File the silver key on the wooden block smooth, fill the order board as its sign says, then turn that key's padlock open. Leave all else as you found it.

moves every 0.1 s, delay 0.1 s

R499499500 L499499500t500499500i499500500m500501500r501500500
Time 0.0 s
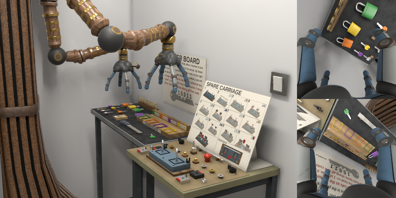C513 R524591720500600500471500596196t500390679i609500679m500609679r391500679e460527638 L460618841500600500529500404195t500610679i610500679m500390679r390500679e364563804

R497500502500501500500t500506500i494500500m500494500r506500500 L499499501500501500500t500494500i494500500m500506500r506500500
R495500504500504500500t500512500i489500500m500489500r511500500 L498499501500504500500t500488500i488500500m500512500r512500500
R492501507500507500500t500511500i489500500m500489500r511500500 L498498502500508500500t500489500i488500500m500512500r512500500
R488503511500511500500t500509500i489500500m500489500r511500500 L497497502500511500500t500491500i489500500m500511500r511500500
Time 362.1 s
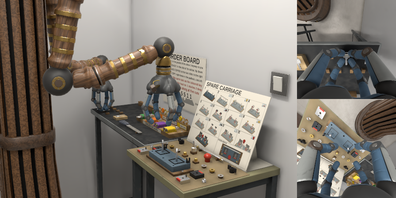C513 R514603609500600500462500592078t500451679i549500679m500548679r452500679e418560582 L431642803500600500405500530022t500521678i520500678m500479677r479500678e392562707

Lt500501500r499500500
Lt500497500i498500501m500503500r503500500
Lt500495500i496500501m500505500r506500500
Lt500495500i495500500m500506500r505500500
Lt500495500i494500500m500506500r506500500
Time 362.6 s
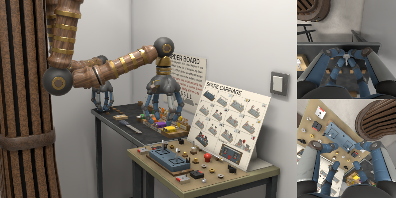C513 R514603609500600500462500592078t500451679i549500679m500548679r452500679e418560582 L431642803500600500405500530020t500520679i521500680m500480679r480500679e392562706

Lt500495499i498500499m500501499r501500499
Lt500495500m500500499
Lt500495500
Lt500496500
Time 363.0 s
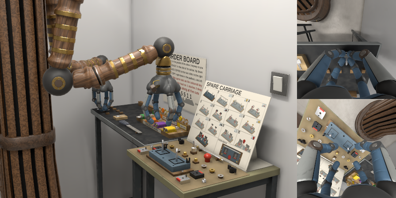C513 R514603609500600500462500592078t500451679i549500679m500548679r452500679e418560582 L431642803500600500405500530012t500515679i517500679m500483679r483500679e392562706

Lt500500499i499500500m500501500r501500500
Lt500497497i494500497m500506497r505500497
Lr506500497
hold
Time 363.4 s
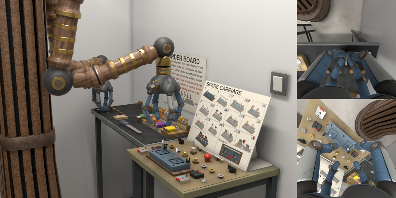C513 R514603609500600500462500592078t500451679i549500679m500548679r452500679e418560582 L431642803500600500405500530011t500513678i517500678m500482678r483500678e392562706

hold
L499498499
L500496499
L500494499
L499494499
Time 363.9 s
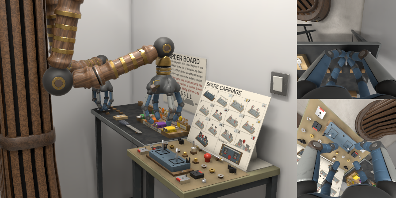C513 R514603609500600500462500592078t500451679i549500679m500548679r452500679e418560582 L431641803500600500405500530011t500513678i517500678m500483678r483500678e392562706

hold
hold
L500499500
hold
hold
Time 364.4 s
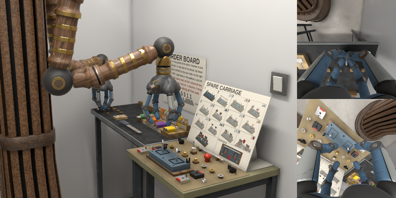C513 R514603609500600500462500592078t500451679i549500679m500548679r452500679e418560582 L431640803500600500405500530011t500513678i517500678m500482678r483500678e392562706

hold
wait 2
L499499498
hold
hold
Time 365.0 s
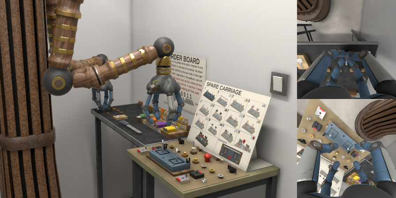C513 R514603609500600500462500592078t500451679i549500679m500548679r452500679e418560582 L431640803500600500405500530011t500513678i517500678m500483678r483500678e392562706

hold
L501496497
L503493494
L507491486
L512492476
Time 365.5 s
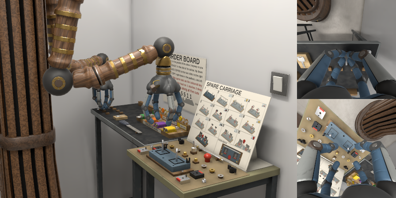C513 R514603609500600500462500592078t500451679i549500679m500548679r452500679e418560582 L432638800500600500405500530011t500513678i517500678m500483678r483500678e390563704

L519494465
L524497457
L526499453
L526499452499501500500
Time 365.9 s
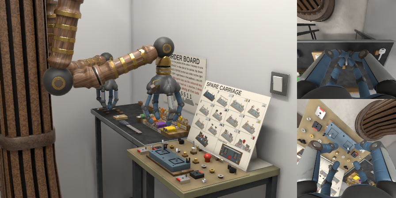C513 R514603609500600500462500592078t500451679i549500679m500548679r452500679e418560582 L442637783500600501405500530011t500513678i517500678m500483678r483500678e382563697

L526500452
L527500452
L527500452
L526500452
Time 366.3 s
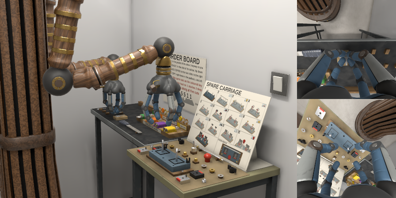C513 R515603609500600500462500592078t500451679i549500679m500548679r452500679e418560582 L454637762500600501405499531011t500513678i517500678m500483678r483500678e376563692

L526499453
L526499453
L526500453
L527500453499501500500
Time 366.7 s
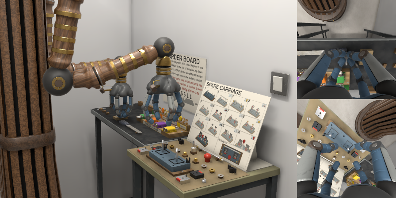C513 R515603609500600500462500592078t500451679i549500679m500548679r452500679e418560582 L465637744500600500405500531011t500513678i517500678m500483678r483500678e375562691

L527499452
L526499452500501499500
L526500453
L526499453
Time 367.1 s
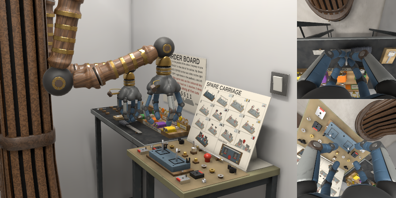C513 R515603609500600500462500592078t500451679i549500679m500548679r452500679e418560582 L478637720500600501405499532011t500513678i517500678m500483678r483500678e378563691

L526499453
L526499453
L526499453
L526499453499501500500
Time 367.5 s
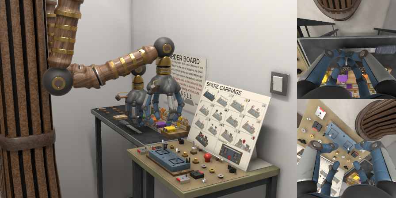C513 R515603609500600500462500592078t500451679i549500679m500548679r452500679e418560582 L490637700500600501405499532011t500513678i517500678m500483678r483500678e386563693

L524499456
L521499462
L515499472
L509499482
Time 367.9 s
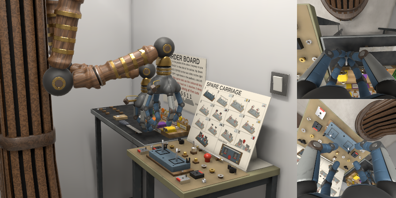C513 R515603609500600500462500592078t500451679i549500679m500548679r452500679e418560582 L500637683499600501405499533011t500513678i517500678m500483678r483500678e396562694

L503499492
hold
L499499501499500499500
hold
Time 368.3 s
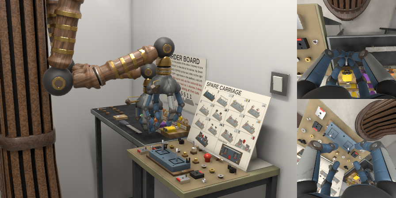C513 R515603609500600500462500592078t500451679i549500679m500548679r452500679e418560582 L501637681500600500405499533011t500513678i517500678m500483678r483500678e398562694

hold
L499500500
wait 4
L499499501
hold
L498500501
hold
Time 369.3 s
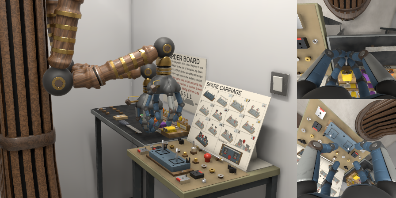C513 R515603609500600500462500592078t500451679i549500679m500548679r452500679e418560582 L501637681500600500405500533011t500513678i517500678m500483678r483500678e397562694

hold
hold
L505499503
L511499506
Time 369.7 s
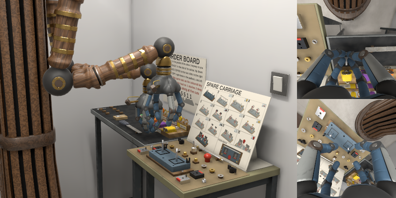C513 R515603609500600500462500592078t500451679i549500679m500548679r452500679e418560582 L501637682500600500405500533011t500513678i517500678m500483678r483500678e398562694

L516499509500499500500
L517500509
L513500507
L507499505
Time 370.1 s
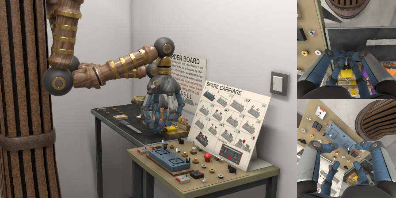C513 R515603609500600500462500592078t500451679i549500679m500548679r452500679e418560582 L508637685500600500405500532011t500513678i517500678m500483678r483500678e405561696

L503498503
hold
hold
hold
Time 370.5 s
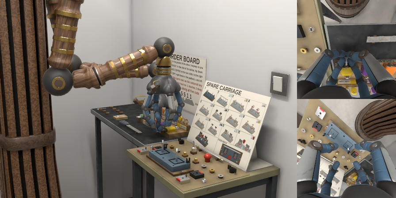C513 R515603609500600500462500592078t500451679i549500679m500548679r452500679e417560582 L510637686500600500405500532011t500513678i517500678m500483678r483500678e406561696

L500500501
L502500502
L502500502
L502500501
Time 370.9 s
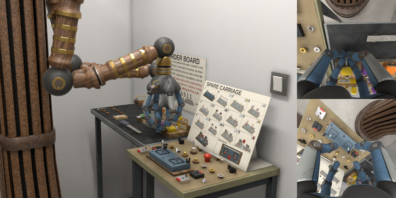C513 R515603609500600500462500592078t500451679i549500679m500548679r452500679e418560582 L510637686500600500405500532011t500513678i517500678m500483678r483500678e406561696

L500499501
hold
L499499500
hold
hold
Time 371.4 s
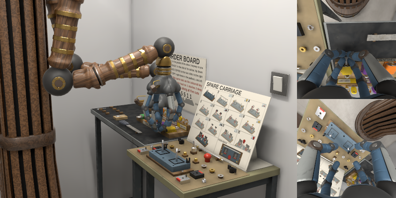C513 R515603609500600500462500592078t500451679i549500679m500548679r452500679e418560582 L511637686500600500405500532011t500513678i517500678m500483678r483500678e407561696

L500499501
L501499502
hold
hold
hold
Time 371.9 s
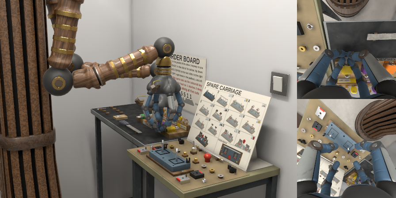C513 R515603609500600500462500592078t500451679i549500679m500548679r452500679e418560582 L512637687500600500405500532011t500513678i517500678m500483678r483500678e408561696

L503499502
L506499504
L508499505
L507500504
hold
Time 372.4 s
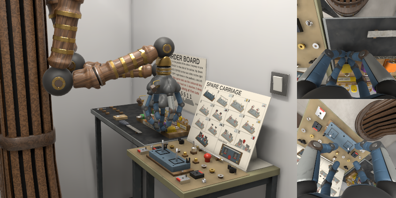C513 R515603609500600500462500592078t500451679i549500679m500548679r452500679e418560582 L515637688500600500405500532011t500513678i517500678m500483678r483500678e411560697

L500499501
hold
hold
Lr505500498
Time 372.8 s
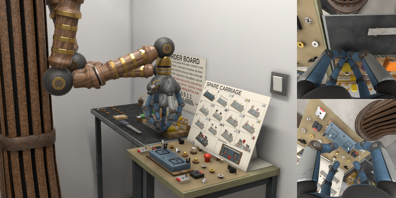C513 R515603609500600500462500592078t500451679i549500679m500548679r452500679e417560582 L515637689500600500405500532011t500513678i517500678m500483678r483500678e411560697

Lt500499499i497500498m500504498r503500498
Lt500503500i500500499m500500499r499500500
Lt500506501i503500501m500498501r497500501
Lt500507501m500497501
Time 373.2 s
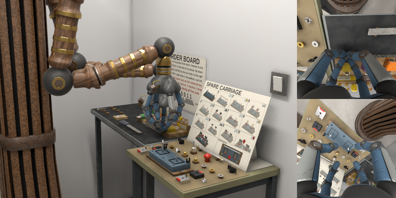C513 R515603609500600500462500592078t500451679i549500679m500548679r452500679e418560582 L515637689500600500405500532012t500514678i517500678m500483678r483500678e411560697

Lt500504501
Lr497500501
Lm500499500
hold
Lr498499501
hold
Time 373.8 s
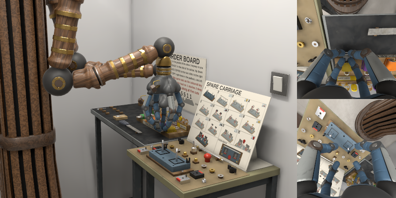C513 R515603609500600500462500592078t500451679i549500679m500548679r452500679e418560582 L515637689500600500405500532019t500520679i519500679m500481679r481501679e411560697

L499499500r498499501
L498495500
L497493499501499499500r498499501
L491496495502499495500r500499500
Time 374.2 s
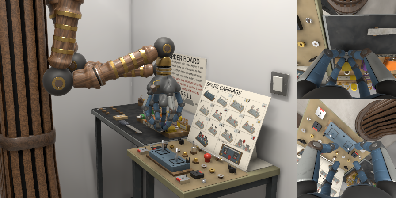C513 R515603609500600500462500592078t500451679i549500679m500548679r452500679e418560582 L515636689500600500405500532020t500520679i519500679m500480679r479500679e411560697

L484502491504499492500t500497500i497500500m500503500r504500500
L480506490505499491500t500494500i495500500m500505500r506500500
L482509491505500491500i495500500r506501500
L490510495503500494500t500498499i497500498m500503499r504500498
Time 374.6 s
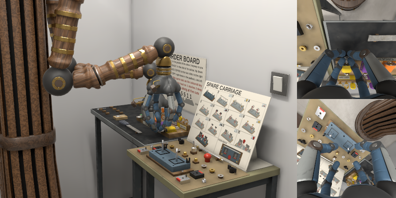C513 R514603609500600500462500592078t500451679i549500679m500548679r452500679e417560582 L509638685513599507405510531011t500515679i516500679m500484679r484500680e396562694

L499510499501500497500t500495497i492500496m500507497r508500496
L505506503t500499500i499500500m500502500r501500500
L507501504t500500501
L506499504t500501501m500499501
